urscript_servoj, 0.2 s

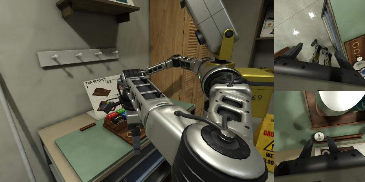R joints 99 54 -117 78 -81 71 42, 500 -370 80, 0 0 -100, 35 94 0, 47. L joints 84 78 -73 130 96 -99 79, 321 294 198, 0 0 -100, 44 -90 0, 110. Torso joints 456. Base. Camera 169 664 501, 33 -89 -31, -94 -33 -4
servoj([1.7195, 0.9438, -2.0455, 1.3694, -1.4080, 1.2454, 0.7345]) # right
rq_move(146) # right
servoj([1.4728, 1.3552, -1.2777, 2.2713, 1.6811, -1.7302, 1.3814]) # left
rq_move(1) # left
set_torso([0.456])
set_base([0.000, 0.000, 0.0000])

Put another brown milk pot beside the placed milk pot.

servoj([1.6870, 0.9345, -2.0473, 1.3542, -1.4133, 1.2156, 0.7302]) # right
servoj([1.4727, 1.3538, -1.2779, 2.2705, 1.6810, -1.7306, 1.3817]) # left
rq_move(0) # left
set_base([0.000, 0.000, -0.0001])
